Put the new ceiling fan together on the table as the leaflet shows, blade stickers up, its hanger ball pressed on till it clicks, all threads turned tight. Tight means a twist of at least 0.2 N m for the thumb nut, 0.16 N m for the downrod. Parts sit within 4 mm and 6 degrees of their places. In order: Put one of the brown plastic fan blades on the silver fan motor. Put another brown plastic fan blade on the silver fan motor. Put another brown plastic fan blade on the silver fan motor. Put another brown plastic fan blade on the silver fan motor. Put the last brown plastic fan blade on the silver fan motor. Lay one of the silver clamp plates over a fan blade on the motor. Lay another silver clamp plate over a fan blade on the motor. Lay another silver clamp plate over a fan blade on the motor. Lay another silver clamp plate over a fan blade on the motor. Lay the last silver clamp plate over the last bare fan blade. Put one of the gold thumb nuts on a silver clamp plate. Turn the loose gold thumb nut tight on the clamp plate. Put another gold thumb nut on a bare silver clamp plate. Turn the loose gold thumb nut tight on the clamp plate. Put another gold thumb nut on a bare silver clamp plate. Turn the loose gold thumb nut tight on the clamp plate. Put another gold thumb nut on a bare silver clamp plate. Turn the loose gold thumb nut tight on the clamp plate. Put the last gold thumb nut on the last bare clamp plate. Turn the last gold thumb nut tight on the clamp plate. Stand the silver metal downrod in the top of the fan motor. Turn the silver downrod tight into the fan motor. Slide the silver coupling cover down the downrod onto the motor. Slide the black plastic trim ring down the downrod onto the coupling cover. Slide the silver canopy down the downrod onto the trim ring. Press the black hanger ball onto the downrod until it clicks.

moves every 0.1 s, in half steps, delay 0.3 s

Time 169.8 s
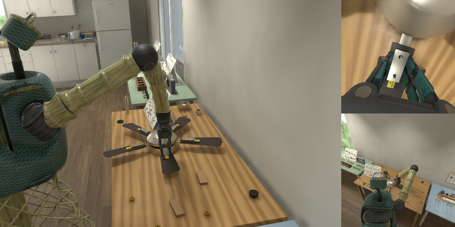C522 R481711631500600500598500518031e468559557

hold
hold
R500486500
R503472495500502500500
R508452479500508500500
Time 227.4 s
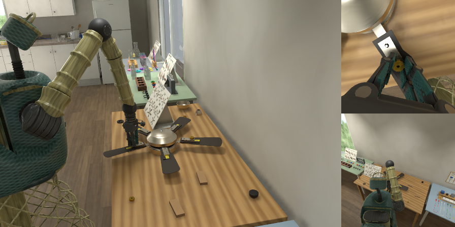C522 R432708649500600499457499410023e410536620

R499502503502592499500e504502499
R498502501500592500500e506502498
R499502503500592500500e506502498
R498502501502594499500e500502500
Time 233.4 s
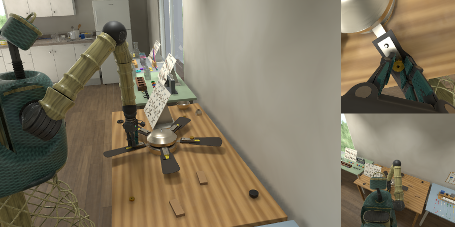C522 R432708649500600500454500411023e428538607

R498500501499612503500
R498500501500612500500e462498527
R498500501500608500500
R498500501500574500500
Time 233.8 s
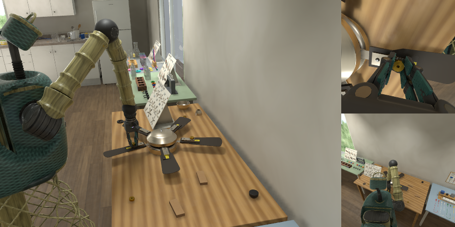C522 R432708649500600500403500475023e418536614

R498500501500530500500
hold
hold
R498500501498498501512
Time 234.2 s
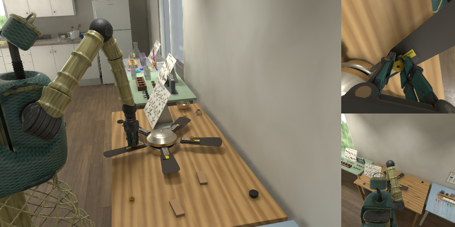C522 R432708649500600500411500547023e411536619

R498500501498490501500e497502503
R498500501500458500500e507500496
R500500500501422502500
R502500499501400502500
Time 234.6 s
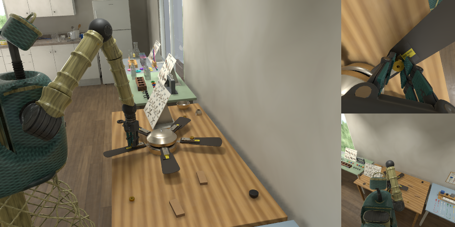C522 R432708649500600500413500550026e410536620

R502500499500392500500
R498500501502390499500
R498498501502390499500
R499500498500390500500e544506467
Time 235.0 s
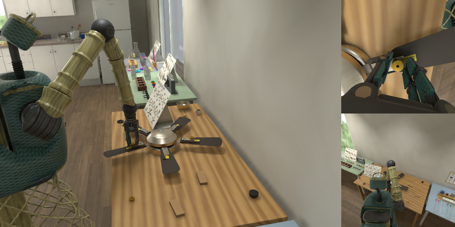C522 R432708649499600500400499502035e415536617

R500500500500390500500
R502500499500390500500e551512463
R500498500500390500500e556514457
R500500500502390499500e561520454
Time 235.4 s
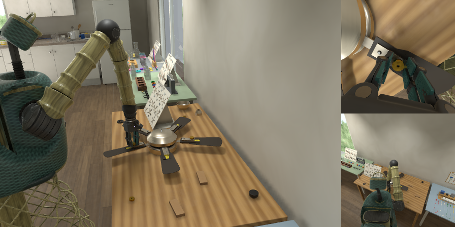C522 R431708649499600500432500427035e423537611

R500500500502390499500e564524450
R500500500500390500500
R500500500499390498500e563534449
R498500501502388499500
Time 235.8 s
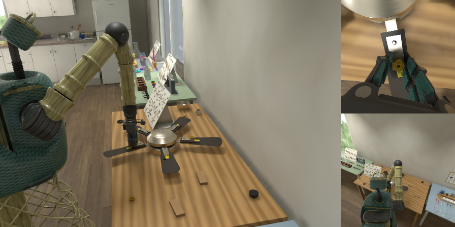C522 R431708649499600500509500400035e435540602

R500500500500390500500e558538450
R500500500500390500500
R500500500500390500500e546538458
R498500501500390500500e542538461
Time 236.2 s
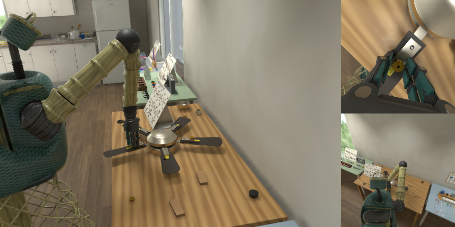C522 R431708649500600500580500440035e449547590

R500500500502392499500e535534466
R500500500502394499500e530532469
R498500501500396500500
R498500501500394500500e524530478
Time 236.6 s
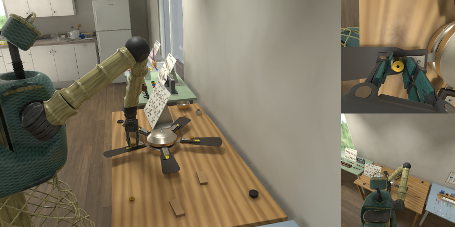C522 R431708649499600499598501519035e459555581

R500500500502394499500
R501502497502414499479e517522482
R498500501500456500500
R499498503500488500500
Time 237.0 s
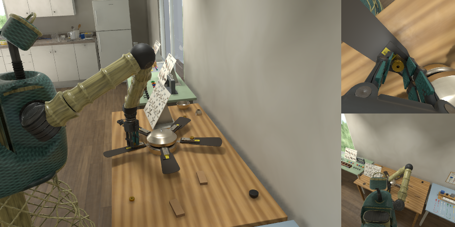C522 R431708650499600500555501584035e465562576

hold
R500498500500522500500
R500498500500564500500e487486512
R500498500500594500500e482480516
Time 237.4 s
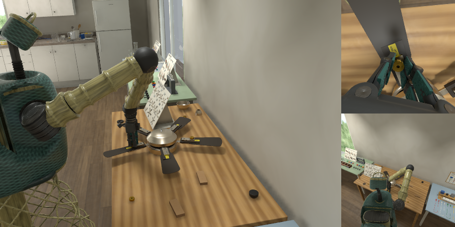C522 R431709649499600500518500598023e467565573

R500498500500604500500e479476521
R500500500500606500500
R499500503498606501500e473470527
R499500503498606501500
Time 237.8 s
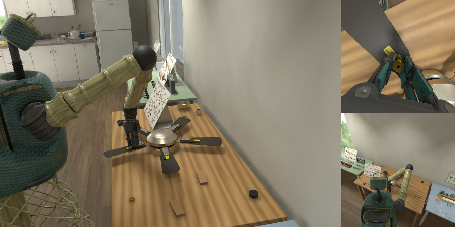C522 R431709649499600500556500583023e465562575

R498500501498608501500e466468532
R498500501500612500500
R498500501501612502500e458466539
R498500501501610502500
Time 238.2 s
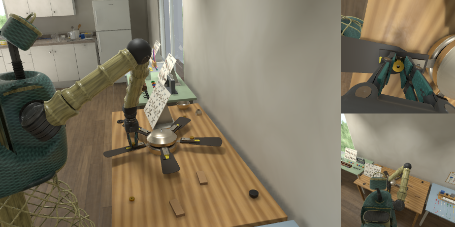C522 R431709649500600500598500519023e459555582

R498500501499612503500e449466545
R498500501498612501500e447470546
R498500501500610500500
R498500501500612500500
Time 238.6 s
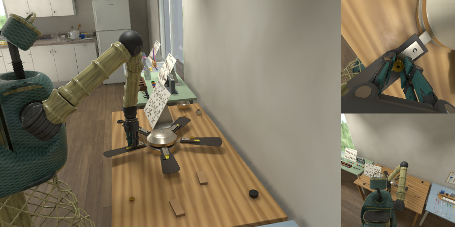C522 R432709649500600500579500439023e449547591

R498500501498612501500
R498500501498612501500e443482545
R498500501498612501500
R498500501498610501500
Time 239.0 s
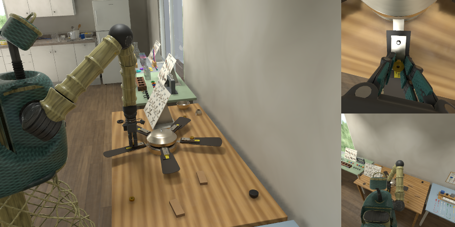C522 R432709649499600500508500400023e436541601

R498500501498610501500e456494533
R498500501498610501500
R498500501498610501500
R498500501499610503500
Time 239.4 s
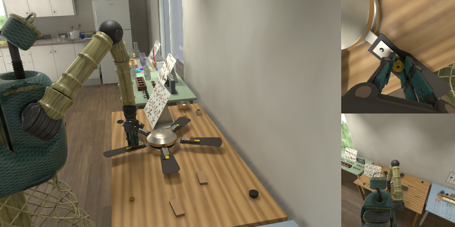C522 R432709649500600501431500428023e423537611

R498500501499612503500e469500522
R498500501500600500500
R498500501500560500500
hold
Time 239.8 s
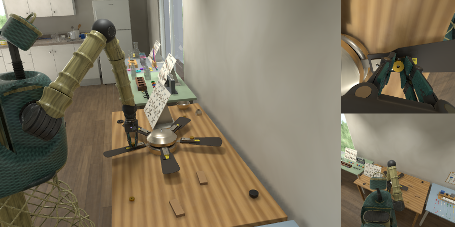C522 R432709649500600500400500503023e414536617

hold
R498500501500498500512
hold
hold
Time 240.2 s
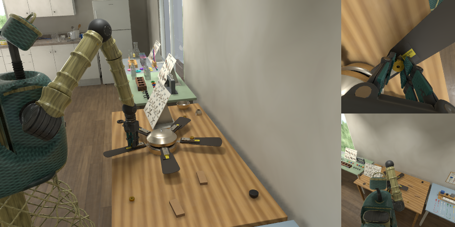C522 R432709649500600500413500549023e410536621

hold
hold
R500500500500474500500
R500498500500434500500
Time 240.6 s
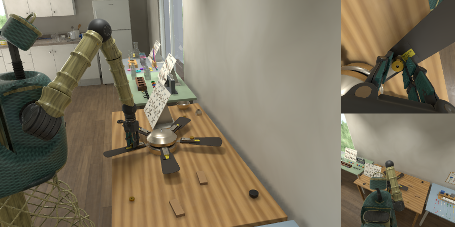C522 R431709649500600500413500549035e409536621

R500498500500406500500
R502500499500394500500
R500500500500392500500
R500500500500392500500
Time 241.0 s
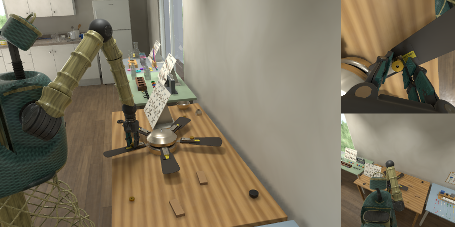C522 R431709649500600500404500527035e411536619

R500500500500392500500
R500500500500392500500e548508466
R500500500500392500500
R500500500500392500500
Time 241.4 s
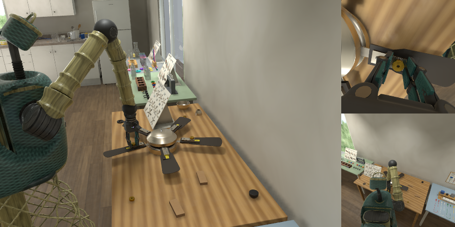C522 R432709649500600500414500449035e419537614

R498500501502390499500e558516457
R500500500500392500500
R502500499500392500500
R500500500500392500500e565530446
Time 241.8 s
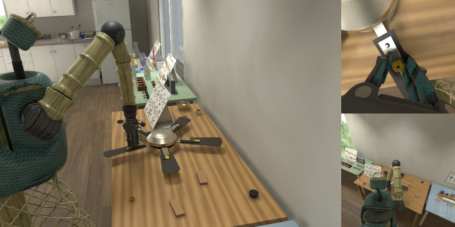C522 R432709649500600500478500402035e429539607

R498498501500392500500
R500500500500390500500e563536447
R500500500502390499500
R500502500502392499500e551538457
